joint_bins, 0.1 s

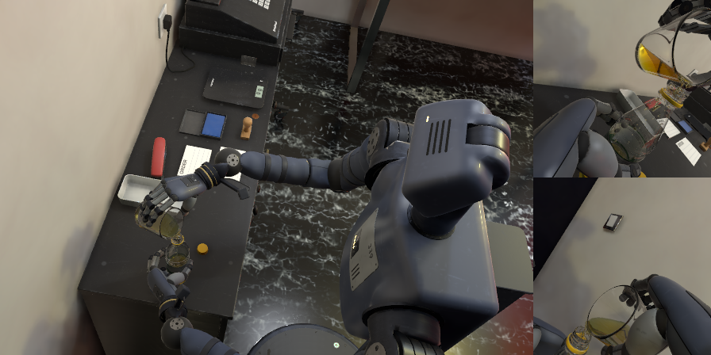R joints 5 26 -9 103 88 -39 -53, 542 -127 242, 43 58 -69, 53 46 71, 68, tips 16 6 124, 21 88 126, 4 89 125, -12 88 122, -28 88 109. L joints 16 2 -29 66 88 -39 -11, 502 -110 102, -24 -91 -35, -97 25 0, 52, tips 15 -12 124, 24 -78 125, 7 -79 125, -10 -43 56, -22 -42 51. Torso joints 847. Camera 348 472 1281, -3 -60 -80, -98 -14 14

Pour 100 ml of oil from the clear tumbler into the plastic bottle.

128 128 128 128 127 128 128 141 128 128 128 128 128 128 128 128 128 128 128 128 128 128 128 128 128 128 128 128 128 128 98 128 128 128 128 128 128 128 128 128 128 128 128 128 128 128 128
